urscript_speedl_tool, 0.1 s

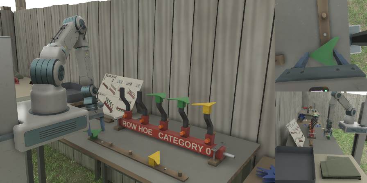R -215 508 1254, 19 97 -18, -65 -1 -76, 84. Base. Camera 552, 0 22 98, 100 -2 0

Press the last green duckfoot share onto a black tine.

speedl(in_tool([0.000, 0.000, 0.000, 0.00, 0.00, 0.00]), a=5)
rq_move(84)
set_base([0.000, 0.000, 0.00])
